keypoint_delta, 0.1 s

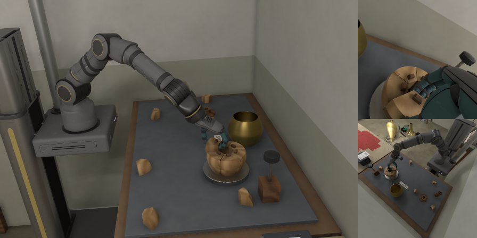R 82 575 935, 4 97 23, 91 6 -41, 37, tips 12 12 105, 18 61 105, 4 62 105. Base. Camera 694, -2 46 89, 100 5 0

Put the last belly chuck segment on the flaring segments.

R502510500514502493487500505t501513498i499493499m500496499
